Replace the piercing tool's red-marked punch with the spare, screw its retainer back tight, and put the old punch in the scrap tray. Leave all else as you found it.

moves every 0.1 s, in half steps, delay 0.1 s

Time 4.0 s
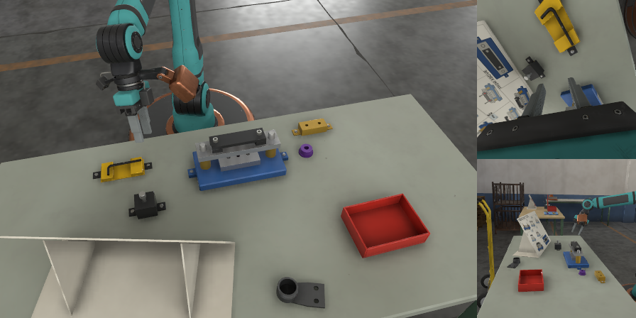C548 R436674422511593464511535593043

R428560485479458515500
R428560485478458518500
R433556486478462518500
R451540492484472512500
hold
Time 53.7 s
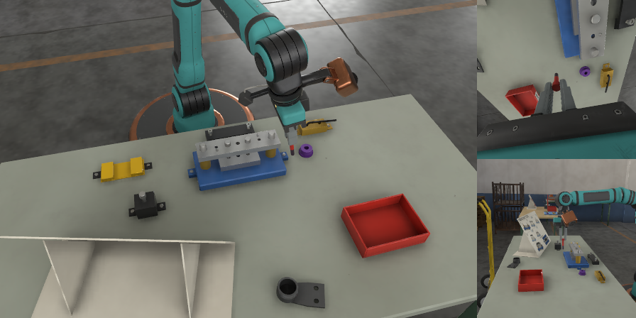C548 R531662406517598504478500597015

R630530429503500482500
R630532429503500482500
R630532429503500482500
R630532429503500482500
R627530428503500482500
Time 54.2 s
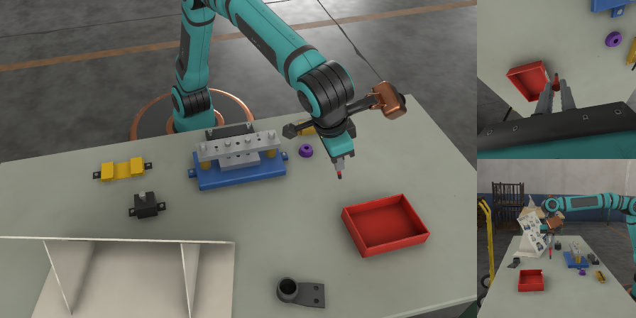C548 R557669391528596507478500597015

R627530428503500482500
R628530430503500482500
R621528434503500482500
R588520452
R549510473
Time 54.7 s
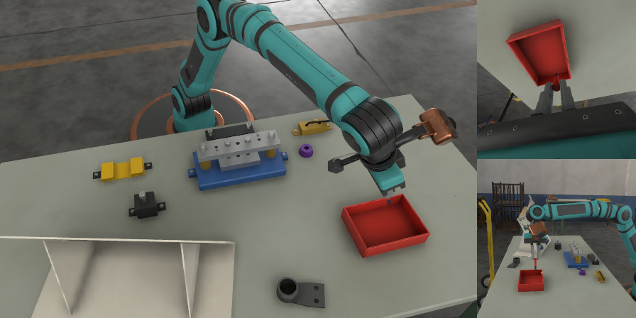C548 R583675377539592509478499597015

hold
hold
R498498501499500498500
hold
R498498501
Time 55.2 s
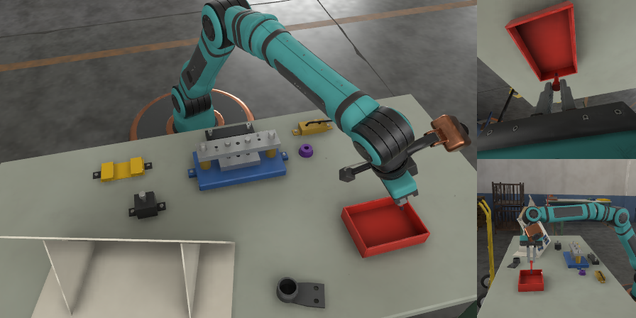C548 R587676375541591509478500597015

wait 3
R497496499
hold
hold
R497496502
hold
hold
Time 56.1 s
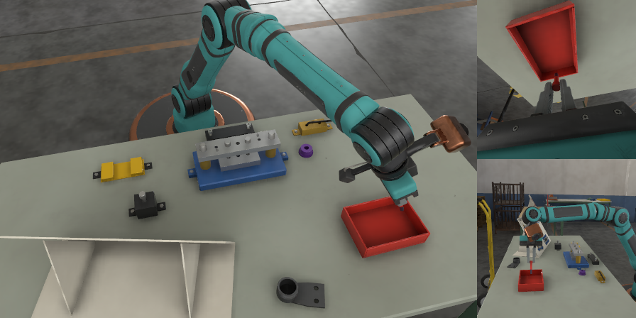C548 R587676374541591509478500597015

R498524501
R500552500
R500574500
R500576500
R496560500499500503500
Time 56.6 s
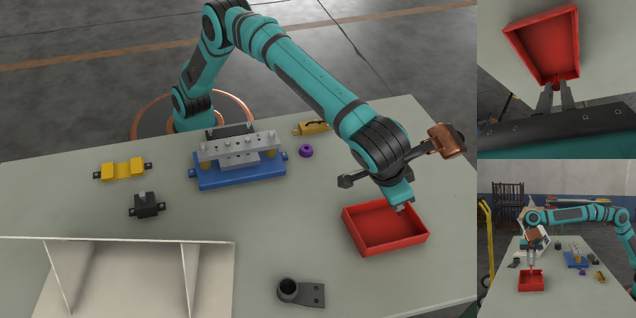C548 R587683374541591509478500597015

R490542499499500505500
R482528497497500514500
R475522497495500522500
R472520496493500527500
R472524496492500530500
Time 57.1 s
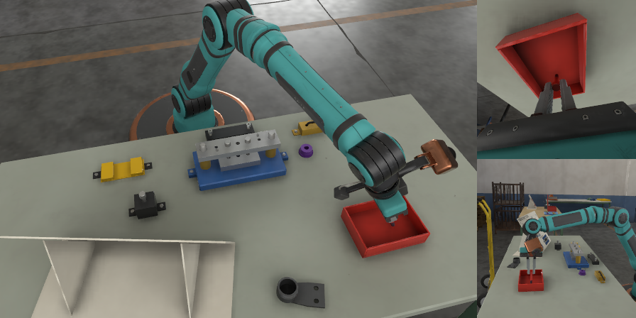C548 R585692374536593508478500597015

R474528495493500532500
R476528496492500530500
R479530496492500530500
R485530498494500529500
R487530498493500527500
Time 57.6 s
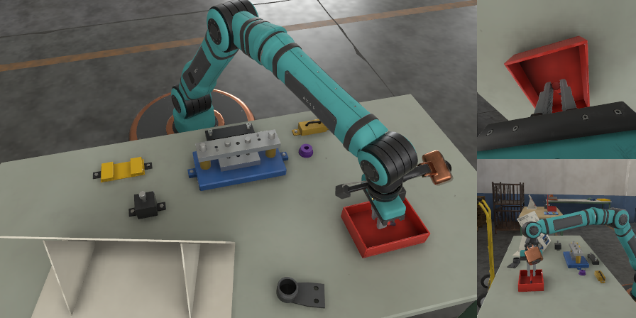C548 R580697373516599503478500597015

R490526499495500526500
R493518500495500519500
hold
hold
hold
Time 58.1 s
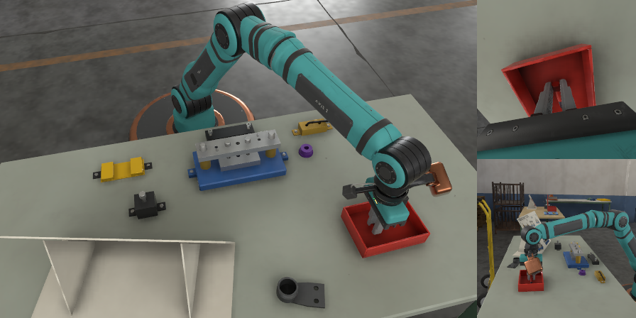C548 R578703372500600500478500597015

R497498502
hold
R497498502500500500513
hold
hold
hold
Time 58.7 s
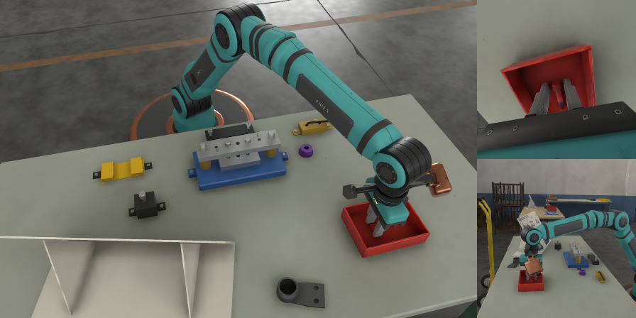C548 R578703373500600500478500597028

hold
hold
R498460501
R491426501
R463404504
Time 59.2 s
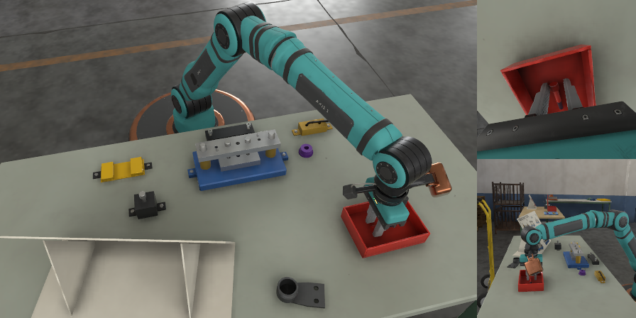C548 R578702373500600500478500597028

R428408508
R398424512
R378440515
R367460515
R362476515
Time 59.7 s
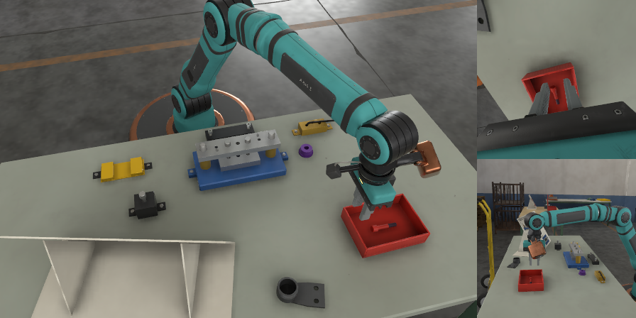C548 R565686374500600500478500597028

R359486517
R357490518
R357492518
R356492516
R358492515
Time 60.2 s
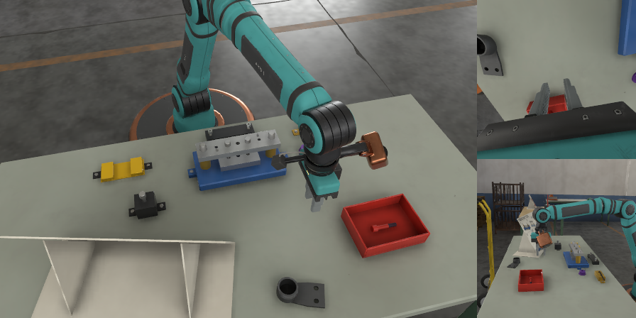C548 R537683377500600500477500597028

R359492517
R359492517
R357492518
R357492518
R359492517
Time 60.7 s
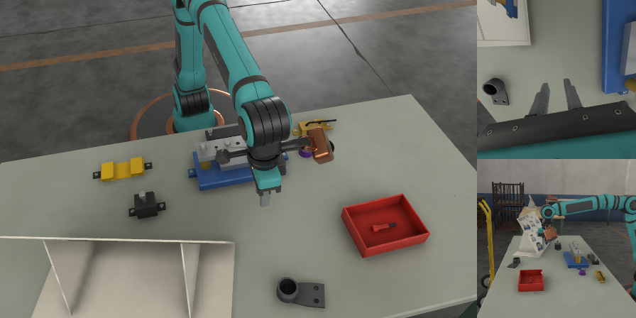C548 R509682380501600500477500597028

R359492517
R359492517
R359492517
R359492517
R359492517
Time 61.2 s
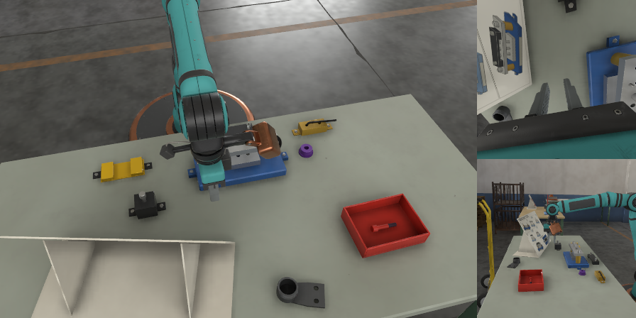C548 R480681383501600500477500597028

R359492517
R359492517
R362494520
R379502516
R403510514
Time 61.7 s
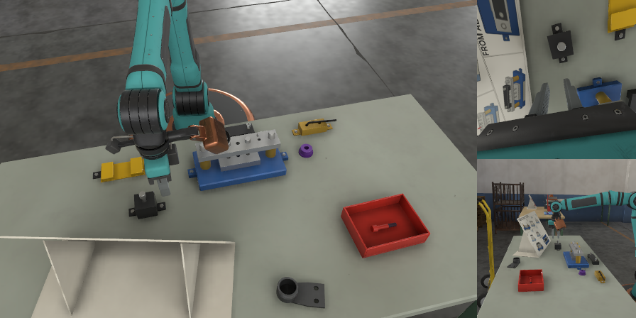C548 R452680387501600500477500597028

R438512509
hold
hold
hold
hold
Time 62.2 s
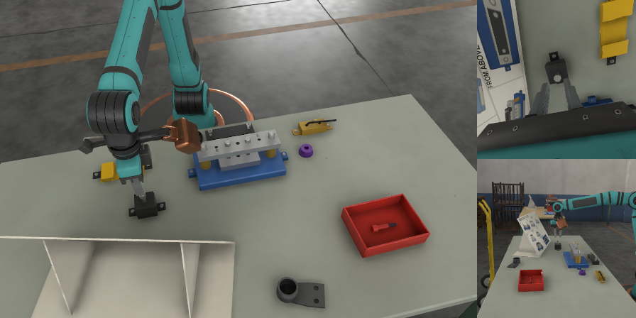C548 R439682388500600500477500597028

hold
hold
hold
R504496502
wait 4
R499522505
R497546507
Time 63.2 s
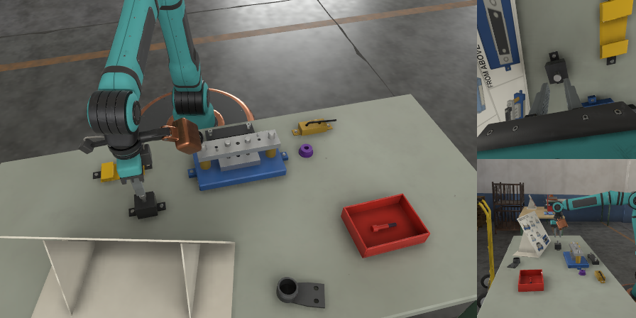C548 R439682388500600500478500597028

R497554507
R498544504
R499524503
hold
hold
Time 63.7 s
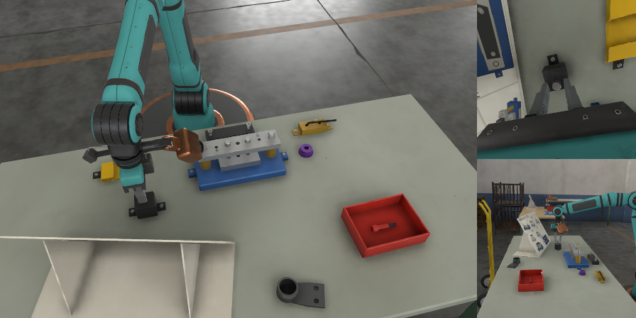C548 R439690389500600500478500597028

R501498502500500500472
hold
hold
hold
hold
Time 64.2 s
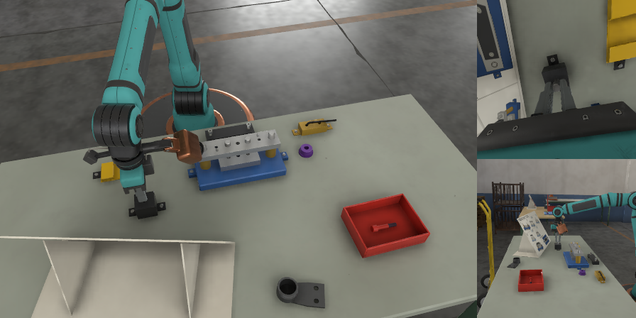C548 R438691389500600500478500597014

hold
R502478503
R502458503
R502440503
R505432504
R525424518
R550420533
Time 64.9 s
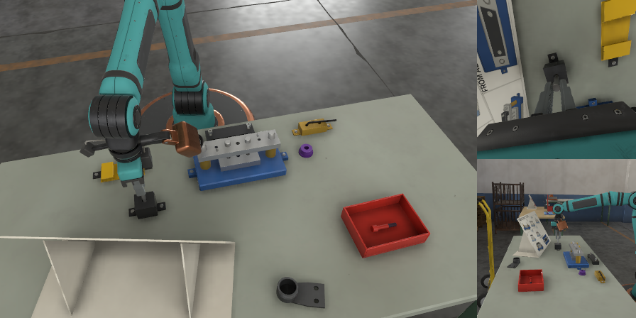C548 R439684389500600500478500597014

R576418550
R593422561
R600428566
R604430568
R605438570
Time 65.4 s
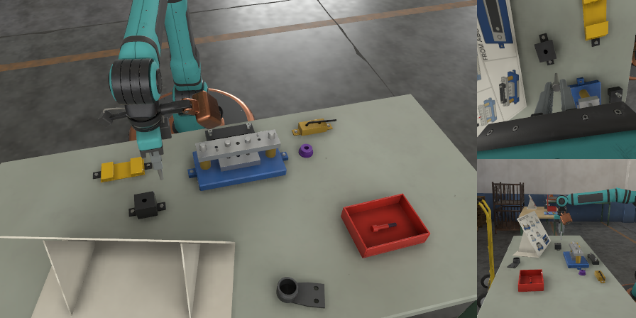C548 R453668397500600500478500597014

R608450571
R613468575
R615482575
R618492576
R618498576
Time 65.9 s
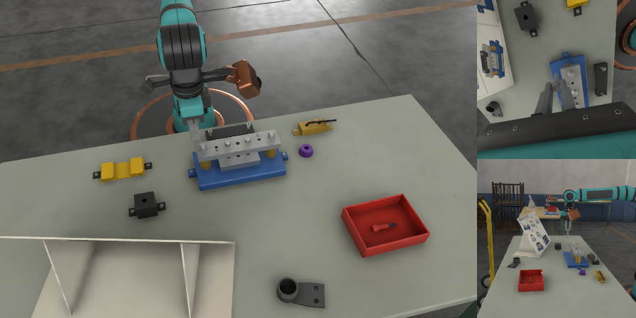C548 R474660411499600500478500597014

R610508571
R597516565
R566516544
R536510525
hold
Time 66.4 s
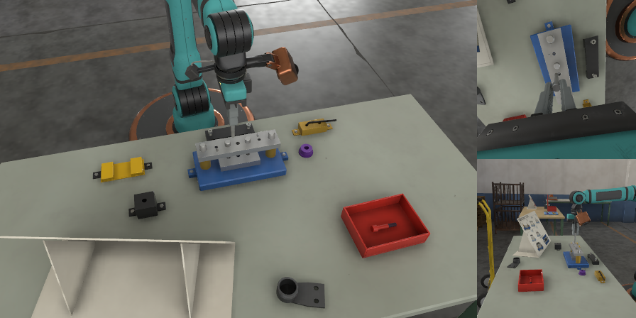C548 R495661424499600500478500597014

hold
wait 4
R497498502
hold
hold
hold
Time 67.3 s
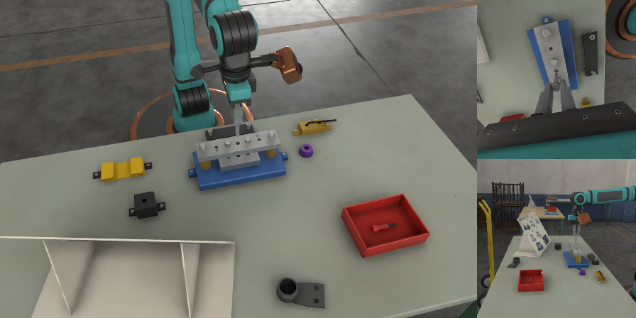C548 R497662425500600500478500597014

hold
R499510503
R499524503
R499532503
R499532503
R499524503
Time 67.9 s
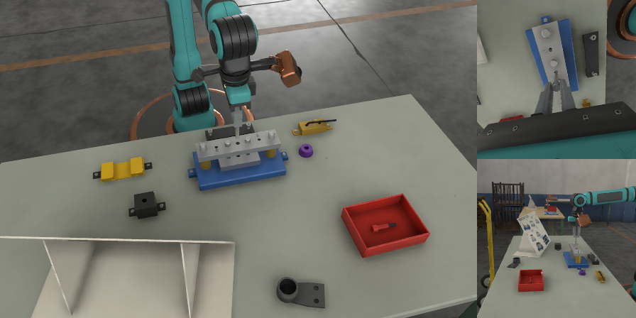C548 R497665426500600500478500597014

R499520503
R499514503
R498510501
hold
R498502501
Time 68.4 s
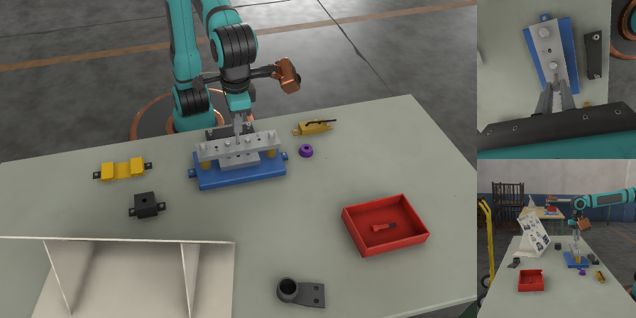C548 R497670426500600500478500597014

hold
hold
hold
R501512502
R501526502
R501538502
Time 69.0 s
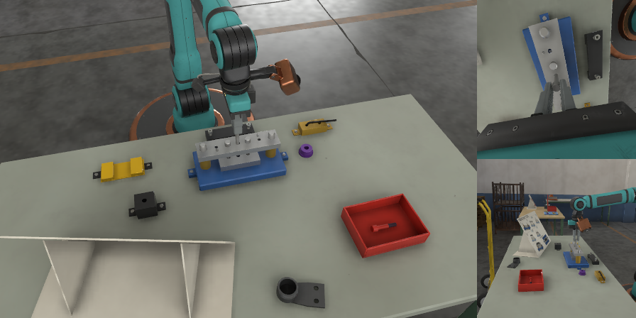C548 R497670426500600500478500597014

R499542503
R498540501
R498538501
R498532501
R499524503
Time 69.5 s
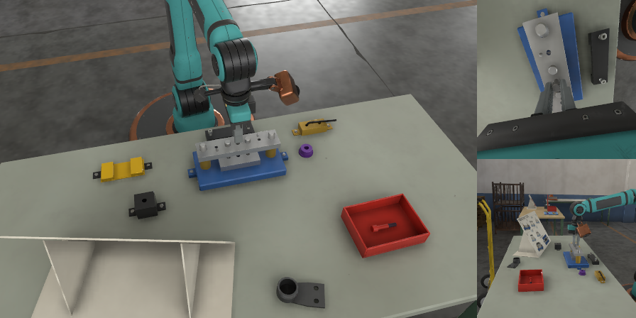C548 R497679425500600500478500597014

hold
hold
hold
R499500503500500500513
hold
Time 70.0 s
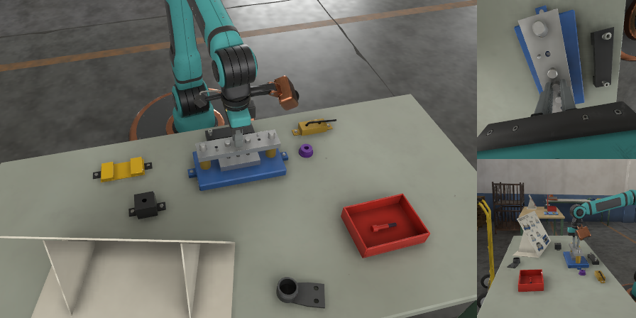C548 R497682425500600500478500597014

hold
hold
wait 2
R498470501500500500530
R498446508
R491432540
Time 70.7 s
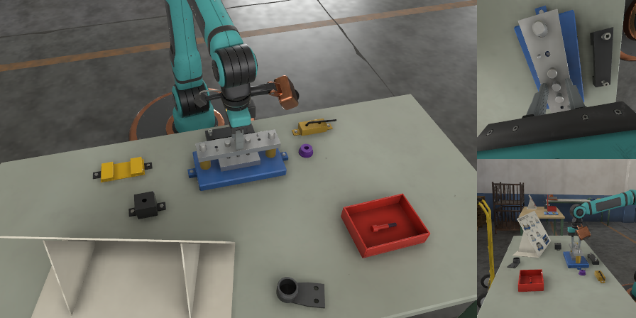C548 R497681425500600500478500597044

R483442576
R475470606
R473504614
R473546607
R478578595
